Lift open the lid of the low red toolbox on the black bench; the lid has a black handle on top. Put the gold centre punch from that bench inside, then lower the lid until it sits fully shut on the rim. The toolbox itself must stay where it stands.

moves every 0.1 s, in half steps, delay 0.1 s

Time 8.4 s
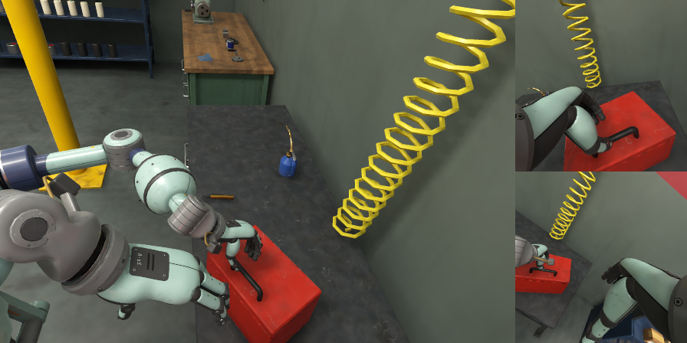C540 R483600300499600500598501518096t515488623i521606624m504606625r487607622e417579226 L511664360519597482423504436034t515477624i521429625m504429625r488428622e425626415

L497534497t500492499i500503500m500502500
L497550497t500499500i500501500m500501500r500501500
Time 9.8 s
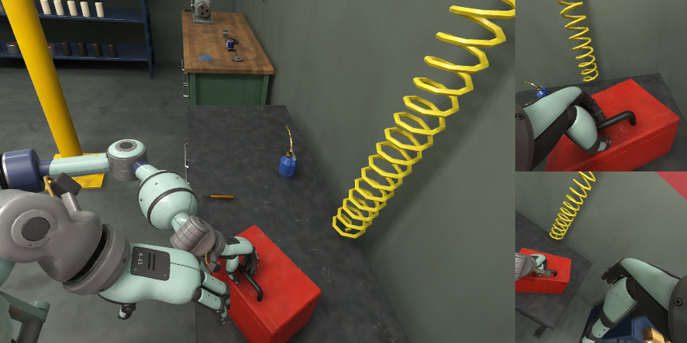C540 R483600300499600500598501518096t515488623i521606624m504606625r487607622e417579226 L511679360519597482423504437024t515473624i521434625m504434625r488433622e425635415

Lt500497500i500505500m500505500r500505500
Li500505500m500505500r500505500
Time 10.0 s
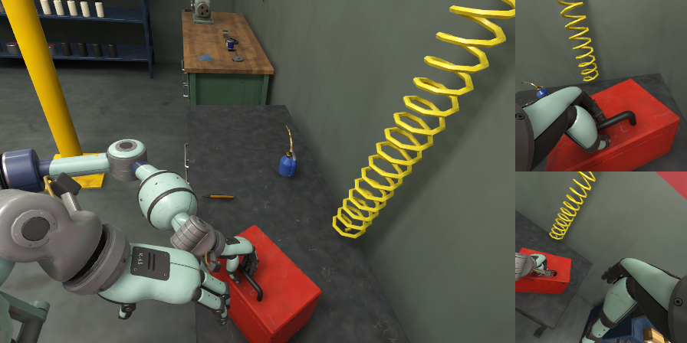C540 R483600300499600500598501518096t515488623i521606624m504606625r487607622e417579226 L511679360519597482423504437020t515471624i521437625m504437625r488436622e425635415

Lt500497500i500505500m500505500r500505500
L496498498t500497500i500501500m500505500r500505500
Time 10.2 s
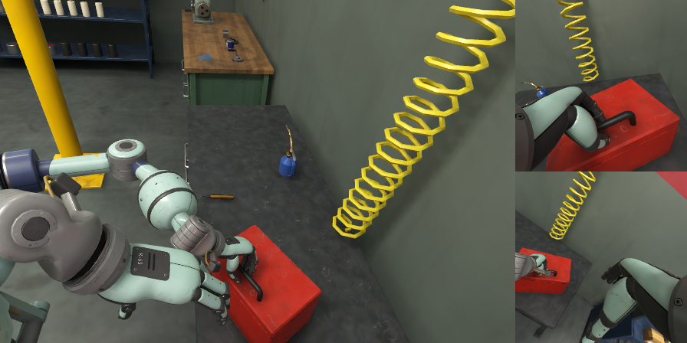C540 R483600300499600500598501518096t515488623i521606624m504606625r487607622e417579226 L511679360519597482423504436015t515470624i521439626m504440625r488439622e425635415

Lt500497501
Lt500496501
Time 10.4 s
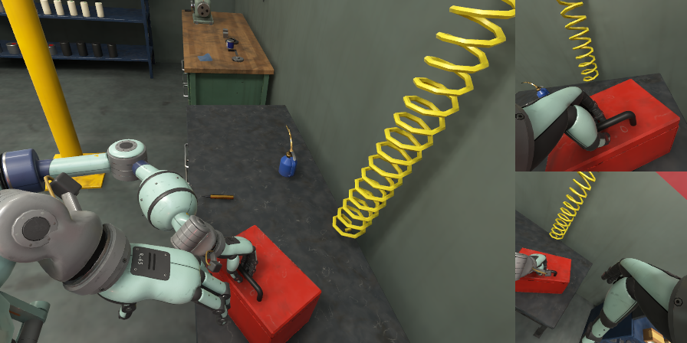C540 R483600300499600500598501518096t515488623i521606624m504606625r487607622e417579226 L511679360519597482423504436012t515468624i521439626m504443625r488442622e425635415

Lt500496500m500501500
Lt500498499i500503499r500502500
